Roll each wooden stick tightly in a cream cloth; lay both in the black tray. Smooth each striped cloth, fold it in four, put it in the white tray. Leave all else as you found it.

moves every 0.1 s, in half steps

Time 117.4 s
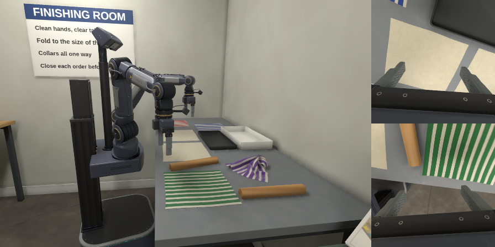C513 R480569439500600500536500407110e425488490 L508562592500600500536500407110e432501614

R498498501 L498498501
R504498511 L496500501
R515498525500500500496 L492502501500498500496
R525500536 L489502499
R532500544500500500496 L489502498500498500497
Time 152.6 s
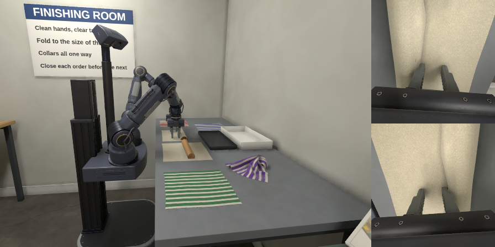C513 R485598574500600500599500514033e475507504 L480598614500600501401500486031e418492624

R490496497 L489496498
R479494494499500498500 L477494495498498501500
R468492494 L466492493
R461492492 L460492495
R453492491 L453494493
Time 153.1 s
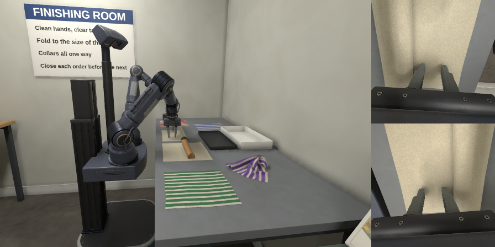C513 R478597573500600500599500514033e472505503 L472597613500600500401500486031e412491624

R448494490 L451494491
R458500493 L459498493
R471504495 L473502494
R482506496 L480506496
R489506498 L486506496
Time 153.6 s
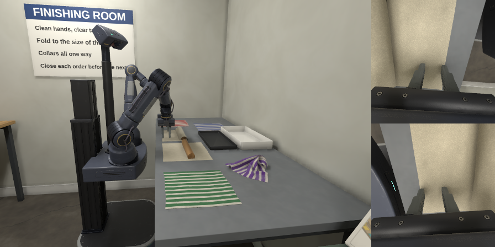C513 R470597572500600500599500514033e468502503 L464597611500600500401500486031e404490623

R493504498 L493502498
hold
R497498499 L497500499
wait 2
L499498498
R499500498
R499504498 L499504498
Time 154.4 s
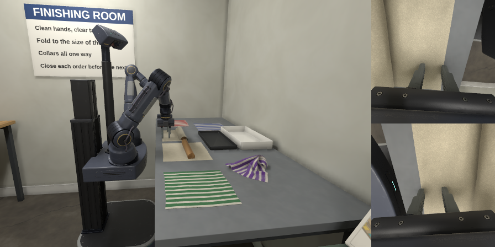C513 R469598572500600500599500514033e468502503 L463598611500600500401500486031e404490623

R499510498 L499508498
R497508499 L497508499
R497506499502500499497 L497504499
R497506499500500500496
R499506498500500500504 L497504499500500500496
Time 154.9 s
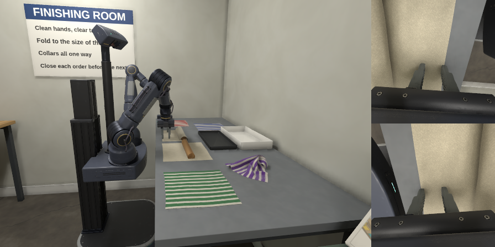C513 R469599572500600500599500514027e469502503 L463599611500600500401500486031e405490623

R499504498 L500504500
R503502497500500500496 L502504499500500500492
R504502499 L502502499
R504502499499500498496 L502502499500500500490
R504504499 L504502499500500500496
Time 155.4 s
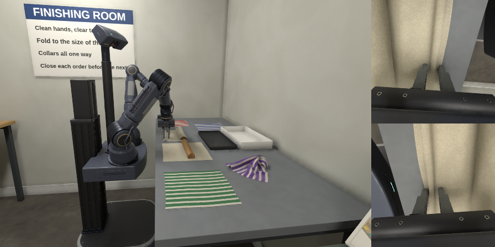C513 R470599572501600500599499514020e469502503 L464599611500600500401500486019e405490623

R504502499500500500496 L504502499500500500494
R506502498 L504502499
R506504498500500500496 L502502499500500500496
R504502499 L503502501
R504502499500500500496 L504502501500500500496
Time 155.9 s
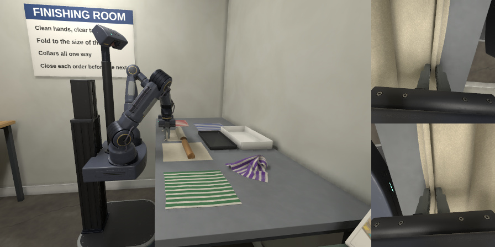C513 R471599572500600500599500514007e469503503 L466599612500600500401500486008e406490623

R506502500 L504502501
R506504498 L504504499
R504504499 L502502499
hold
R501502497
hold
